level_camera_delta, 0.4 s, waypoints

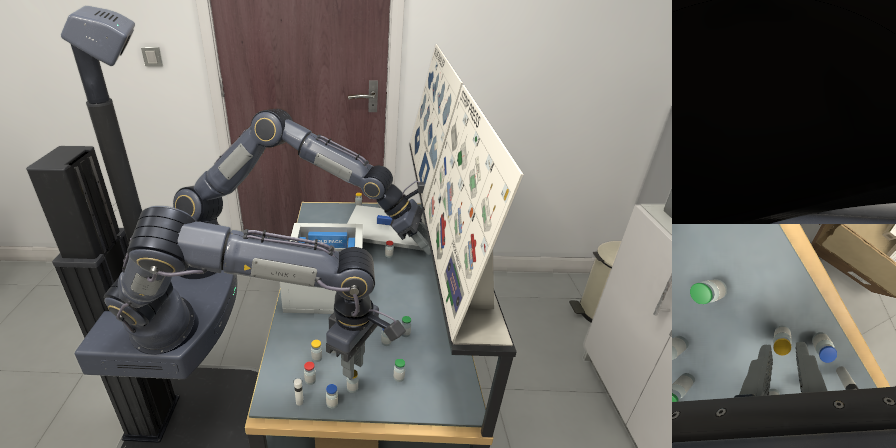R 21 695 612, 0 100 0, -55 0 -83, 24. L 238 691 1011, 64 74 -21, -31 0 -95, 36. Base. Camera 774, -1 52 85, 100 2 0

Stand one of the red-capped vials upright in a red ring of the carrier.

R500500502 L518515502500500501500 B500500500
